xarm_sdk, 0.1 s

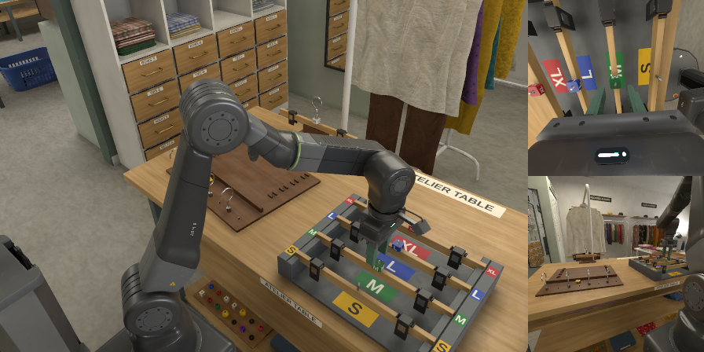R 462 -317 120, 0 0 -100, -100 9 0, 38. Base. Camera -177 -564 834, 59 54 -59, 65 -76 -5
arm.set_servo_cartesian([461.8, -317.0, 120.3, -179.8, 0.0, -95.1])
arm.set_gripper_position(295)
base.move(0.0, 0.0, 0.0)

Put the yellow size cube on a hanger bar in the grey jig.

arm.set_servo_cartesian([465.0, -278.6, 133.3, -179.9, 0.1, -100.6])
